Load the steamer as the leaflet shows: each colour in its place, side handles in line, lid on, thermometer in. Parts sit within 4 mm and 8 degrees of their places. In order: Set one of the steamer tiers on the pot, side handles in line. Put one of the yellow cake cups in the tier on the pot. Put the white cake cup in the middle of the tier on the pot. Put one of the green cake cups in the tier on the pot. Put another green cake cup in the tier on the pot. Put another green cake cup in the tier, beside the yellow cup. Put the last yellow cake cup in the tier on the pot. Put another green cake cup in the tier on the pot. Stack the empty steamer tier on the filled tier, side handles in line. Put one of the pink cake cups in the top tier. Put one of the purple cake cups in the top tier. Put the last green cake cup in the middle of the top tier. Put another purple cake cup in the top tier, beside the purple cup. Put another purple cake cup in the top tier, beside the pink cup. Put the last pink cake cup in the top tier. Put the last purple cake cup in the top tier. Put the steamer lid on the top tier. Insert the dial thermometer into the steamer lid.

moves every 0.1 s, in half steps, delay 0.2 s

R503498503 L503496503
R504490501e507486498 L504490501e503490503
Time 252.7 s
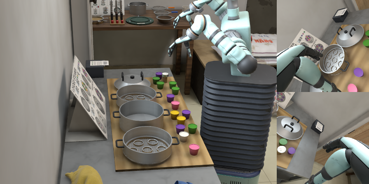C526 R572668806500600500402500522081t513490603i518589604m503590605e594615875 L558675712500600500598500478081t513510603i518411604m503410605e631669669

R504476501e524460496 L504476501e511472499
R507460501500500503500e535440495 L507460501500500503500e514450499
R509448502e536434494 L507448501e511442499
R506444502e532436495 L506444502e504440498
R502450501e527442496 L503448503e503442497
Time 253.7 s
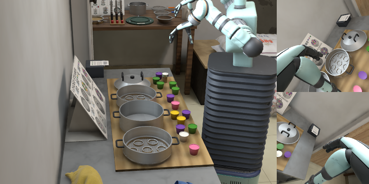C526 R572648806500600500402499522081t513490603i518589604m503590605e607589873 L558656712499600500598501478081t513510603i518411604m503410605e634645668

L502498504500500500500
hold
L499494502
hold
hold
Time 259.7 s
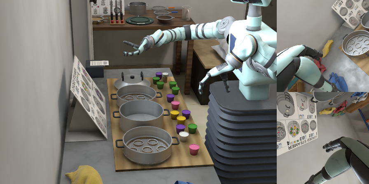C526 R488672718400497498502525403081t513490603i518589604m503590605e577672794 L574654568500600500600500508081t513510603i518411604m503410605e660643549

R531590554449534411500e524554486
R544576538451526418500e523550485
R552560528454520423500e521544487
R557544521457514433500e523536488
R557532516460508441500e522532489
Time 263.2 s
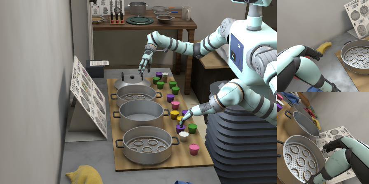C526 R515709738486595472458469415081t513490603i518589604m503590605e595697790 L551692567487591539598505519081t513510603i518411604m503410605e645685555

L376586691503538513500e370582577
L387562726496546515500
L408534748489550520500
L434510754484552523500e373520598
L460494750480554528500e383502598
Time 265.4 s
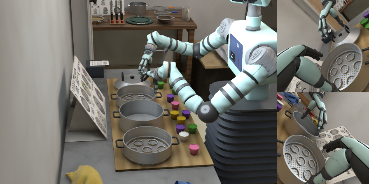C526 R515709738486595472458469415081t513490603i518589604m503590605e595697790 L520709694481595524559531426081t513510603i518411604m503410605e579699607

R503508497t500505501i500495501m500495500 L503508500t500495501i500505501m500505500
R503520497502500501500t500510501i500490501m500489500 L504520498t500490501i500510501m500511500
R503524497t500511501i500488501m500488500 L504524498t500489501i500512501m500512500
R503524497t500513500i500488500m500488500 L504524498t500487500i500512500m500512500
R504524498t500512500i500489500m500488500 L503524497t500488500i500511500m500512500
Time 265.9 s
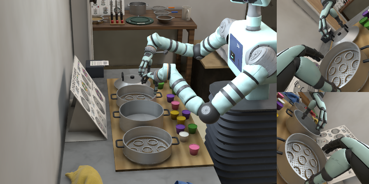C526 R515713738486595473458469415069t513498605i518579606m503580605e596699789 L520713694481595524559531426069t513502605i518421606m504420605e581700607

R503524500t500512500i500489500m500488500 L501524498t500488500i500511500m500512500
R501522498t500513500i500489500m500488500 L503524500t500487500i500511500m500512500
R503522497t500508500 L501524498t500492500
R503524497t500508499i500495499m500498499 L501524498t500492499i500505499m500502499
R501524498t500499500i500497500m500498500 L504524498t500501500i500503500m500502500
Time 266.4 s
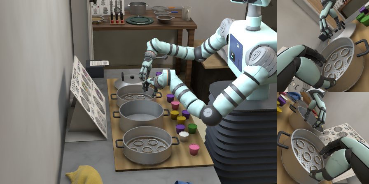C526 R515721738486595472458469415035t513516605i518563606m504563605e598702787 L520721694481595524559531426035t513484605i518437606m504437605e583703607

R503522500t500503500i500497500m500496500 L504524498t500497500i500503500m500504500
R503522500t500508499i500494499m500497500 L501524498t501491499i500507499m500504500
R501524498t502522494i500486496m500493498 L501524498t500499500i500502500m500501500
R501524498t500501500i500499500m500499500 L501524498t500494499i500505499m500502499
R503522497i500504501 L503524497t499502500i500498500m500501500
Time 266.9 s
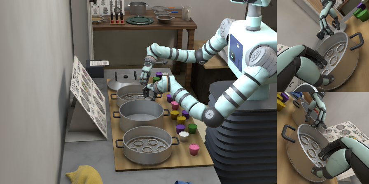C526 R515728738486595472458469415019t513526603i518554604m504559605e599705784 L520728694481595524559531426023t513478604i518444605m504441605e586705608

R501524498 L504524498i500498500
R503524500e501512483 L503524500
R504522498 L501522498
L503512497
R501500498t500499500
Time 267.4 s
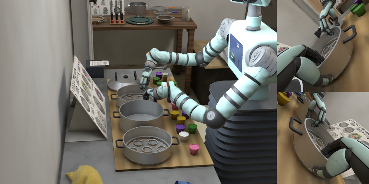C526 R515736738486595472458469415025t513521604i518558605m504559605e600708781 L520736694481595524559531426025t513479604i518442605m504442605e587706609

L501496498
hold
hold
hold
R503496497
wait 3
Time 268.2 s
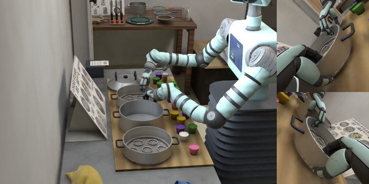C526 R515736738486595473458469415026t513520604i518558605m504559605e600708781 L520736694481595524559531426025t513479604i518442605m504442605e588707609

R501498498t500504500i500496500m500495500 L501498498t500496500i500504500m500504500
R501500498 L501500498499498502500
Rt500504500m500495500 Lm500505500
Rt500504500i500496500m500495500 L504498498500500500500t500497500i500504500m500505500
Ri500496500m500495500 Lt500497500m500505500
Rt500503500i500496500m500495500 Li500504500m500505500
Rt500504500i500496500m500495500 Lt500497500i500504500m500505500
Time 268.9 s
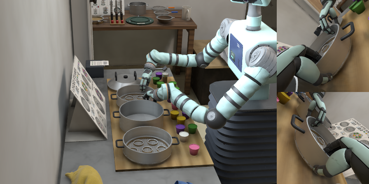C526 R515737738486595473458469415015t513525604i518553605m504552605e600708781 L520737694480595524560531426015t513475604i518447605m504448605e588707609

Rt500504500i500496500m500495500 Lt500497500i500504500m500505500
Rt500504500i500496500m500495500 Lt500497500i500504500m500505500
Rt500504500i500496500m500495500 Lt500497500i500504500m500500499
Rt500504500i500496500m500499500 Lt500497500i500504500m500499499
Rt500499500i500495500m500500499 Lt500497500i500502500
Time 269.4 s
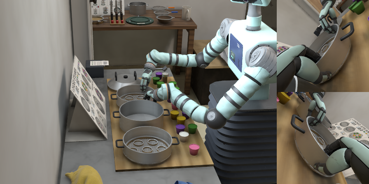C526 R515737738486595473458469415004t513530604i518547605m504545606e600708781 L520737694480595524560531426006t513471604i518452605m504453606e588707609

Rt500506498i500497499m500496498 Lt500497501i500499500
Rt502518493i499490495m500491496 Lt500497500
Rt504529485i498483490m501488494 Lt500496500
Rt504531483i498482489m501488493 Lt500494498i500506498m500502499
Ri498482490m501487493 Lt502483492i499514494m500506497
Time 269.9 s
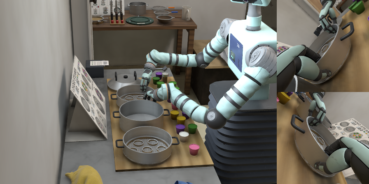C526 R515737738486595473458469415000t513532604i518544605m503544606e600708781 L520737694480595524560531426003t513467605i518452606m504451605e588707609

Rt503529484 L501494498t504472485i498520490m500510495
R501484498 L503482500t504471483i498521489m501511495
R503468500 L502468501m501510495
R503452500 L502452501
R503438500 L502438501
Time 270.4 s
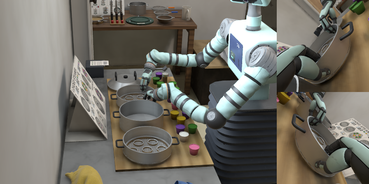C526 R515735738486595473458469415000t513534604i518544605m502544606e600707782 L520735694481595524560531426000t513464603i518454605m504453605e587706609

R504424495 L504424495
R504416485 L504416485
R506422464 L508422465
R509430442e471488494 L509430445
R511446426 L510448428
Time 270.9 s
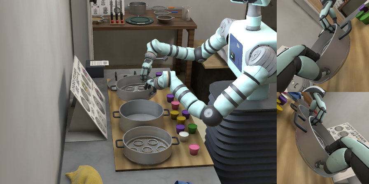C526 R515717736486595473458470415000t513534604i518544605m502544606e596700788 L520717692480595523560531426000t514464603i518454605m504453605e582701604

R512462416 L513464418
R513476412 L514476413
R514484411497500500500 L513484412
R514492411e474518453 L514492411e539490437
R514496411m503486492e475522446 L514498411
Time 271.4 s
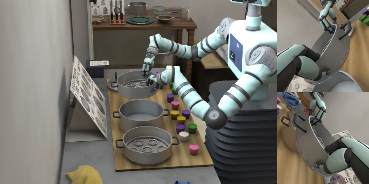C526 R518707715486595473458470415000t513533604i518544604m502544606e588700782 L523706671480595524560531426000t513464603i518454605m504453605e587696586

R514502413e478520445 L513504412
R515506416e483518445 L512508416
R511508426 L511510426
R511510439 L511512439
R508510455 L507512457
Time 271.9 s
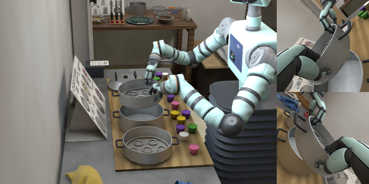C526 R520708692487595473458469415000t513533604i518543604m502543606e582705768 L525708648480595524560531426000t513464603i518454605m504453605e599692570

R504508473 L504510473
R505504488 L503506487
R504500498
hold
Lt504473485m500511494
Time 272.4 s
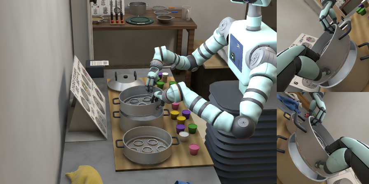C526 R521711682487595472458469415000t513533604i518543604m502543606e582707763 L526711638481595524560531426000t513464603i518454605m504453605e604692567

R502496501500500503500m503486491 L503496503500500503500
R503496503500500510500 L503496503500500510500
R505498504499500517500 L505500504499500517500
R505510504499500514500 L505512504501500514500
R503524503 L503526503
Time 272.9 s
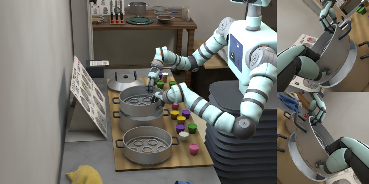C526 R521711683480594472460466415000t513533604i518544604m502544606e584708763 L526711639474594523558534426000t513464603i518454605m504453605e606693567

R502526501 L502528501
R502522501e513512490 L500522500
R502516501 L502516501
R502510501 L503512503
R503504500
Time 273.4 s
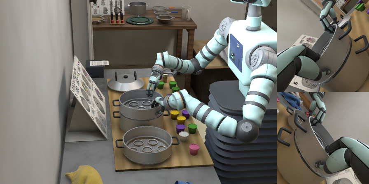C526 R521718683478594472461465415000t513533604i518544604m502543606e588711762 L526718639472593524557536426000t514464603i518454605m504453605e609697569

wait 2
Rm502485490
Rt503523489i498486493m502488493 L502500501t502479490i499516493m500508496
R503498500500498500500t501508497i499495498m501496498 L503498500500498500500t501493497i499506498m500503499
R503496497t500499500i500501500m499501500 L504496498500496500500t500501500i501500500m500499500
R501496498500498500500i500501500m499501500 L503496500t501501500i503499500m500499500
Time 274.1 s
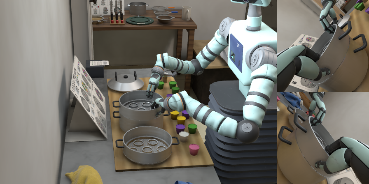C526 R521719683478593472461465415000t513533604i518544604m503543606e588712762 L526719639472593524557536426000t513464603i517454605m504453605e609698569

Rt500499500i500502500m499502500 Lt501501500i501498500m500498500
Rt500498500i500502500m499502500 Lt501502500i501498500m500498500
R502494501t500495500i500506500m500507499 L502492501t500507500i500494500m500494500
R502478501t500488500i500511500m500512499 L502474501t500515500i500489500m500489500
R504460501t500484500i500516500m501513499 L506454499498500499500t500518500i500485500m500486500
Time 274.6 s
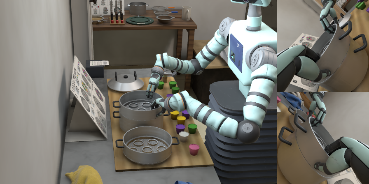C526 R521718683479594472462465414005t513530604i518547605m502546606e588711762 L527719639472593524558536427004t513467604i518451605m504450605e610698569

R514444499507498501500t500482500i499519500m501515500 L521442494494498492500t500519501i500482500m500482500e485468480
R529438493517496501500t500483500i499518500m501516500 L540444486487496484500t500516501i500485500m500484500
R557454485521494499500t500490500m501514500 L566470477485496480500i500490500m500490500
R582478479524494499500e479486493 L585504469485498480500
R592500477524494499500t500498500m500504500e491498485 L591530468487498481500
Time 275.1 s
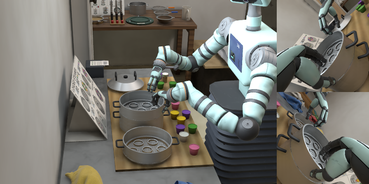C526 R526707682479595479464473411049t513508604i518570605m503568605e580705763 L533707636479596517562527426050t513491605i518429606m504428605e609688562

R592516477524496499500e497504482 L585546469488498483500
R582538479524494499500e504510480 L570564475488498483500
R565556484523494498500 L555574480487498484500
R538572492517496498500 L535568490489498485500
R515580497508498499500 L515552497493498489500
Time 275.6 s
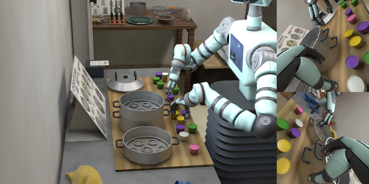C526 R549712676479598500468494405057t513505604i517574605m503574605e580707759 L554720627494600505567508426056t513495605i518426606m504426605e624686556

R504570501503498500500 L506528502497500495500
R503548503
R503524503 L503498503
R503506503500500500500
R502498501
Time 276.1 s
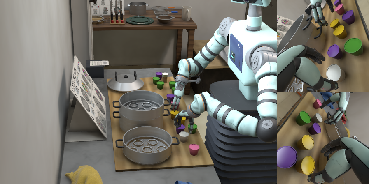C526 R552729675480598506470500405057t513505604i517574605m503574605e587711760 L557730626500600500567500426056t513495605i518426606m504426605e625688557

hold
hold
hold
R502498504
L502496504
hold
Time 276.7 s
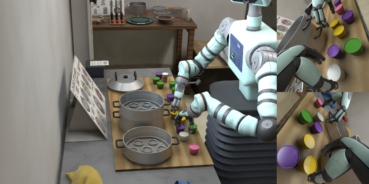C526 R552730675480598506470500405057t513505604i517574605m503574605e588712760 L558730626500600500567500426056t513495605i518426606m504426605e625688557

hold
hold
R502518504
R502536504
R502536504
R502526504
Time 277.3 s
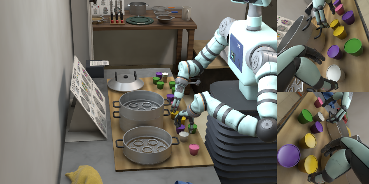C526 R552732676480598506469500405057t513505604i517574605m503574605e589712761 L558730626500600500567500426056t513495605i518426606m504426605e624688557

R502514501
hold
hold
hold
R502498501t500506500i500494500m500495500
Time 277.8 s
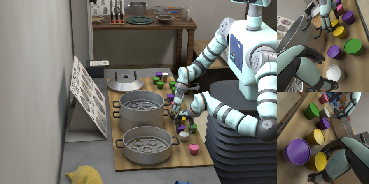C526 R552739676480598506470500405057t513505604i517574605m503574605e591713762 L558730626500600500567500426056t513495605i518426606m504426605e624688557

R502498501500502500500
R502498501i500494500m500495500
R502498501500500500500t500505500i500495500m500495500
Rt500504500i500495500m500495500
Rt500504500i500495500m500495500
Rt500504500i500495500m500495500
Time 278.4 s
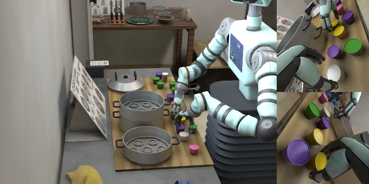C526 R552739676480598506469500405045t513510604i517567605m503568605e592713761 L558730626500600500567500426056t513495605i518426606m504426605e624688557

Rt500504500m500495500
Rt500499500i500501500m500494500
R502492501t500505499i500498500m500498499
R502472501t501512498i500493499m500497499
R502446501t501514498
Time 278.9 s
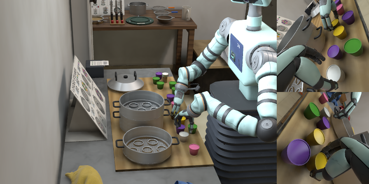C526 R552739676480598506469500405037t513513605i517563605m503562606e592713761 L558730626500600500567500426056t513495605i518426606m504426605e624688557

R500420503m500497499e467486486
R500402500t500513498i500492499m500495499
R494394498500494500500t500515497i500491498m500494498
R485396493501486498500t501516497i500489498m500493498
R466408482501480498500t501517497
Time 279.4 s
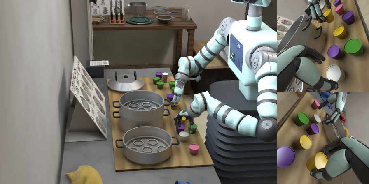C526 R551720675480598506470500405035t513515604i518562605m503562606e581708758 L558730626500600500567500426056t513495605i518426606m504426605e624688557

R444422470500476500500e432442463
R428448459500474500500i499490498m501494498e450456451
R419478454500474500500e466470446
R425520459499474502500
R440552466499474502500
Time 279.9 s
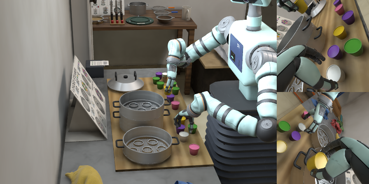C526 R537701668480598503490501400035t513515604i518561605m503562605e564694747 L558730626500600500567500426056t513495605i518426606m504426605e624688557

R466558482499480502500
R490550497499490502500
R500530503
R503508503499500502500
R503500503499500502500
